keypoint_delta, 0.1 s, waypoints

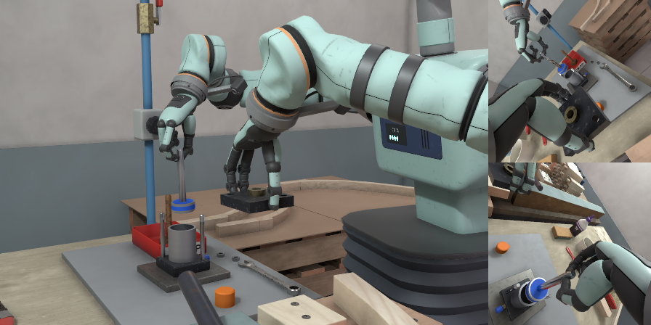R -112 135 895, 0 100 0, -52 0 -86, 2, tips 14 28 90, 16 47 92, 5 37 53. L 14 151 700, 0 100 0, 56 0 -83, 66, tips 12 1 105, 20 -77 105, 6 -78 105. Base. Camera 346, 0 15 99, 100 0 0

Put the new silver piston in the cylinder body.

R501500500497501498502501506t501510495i501491495m500499501 L500499499492501515508501489t501489501i500506500m500506500 B500500500
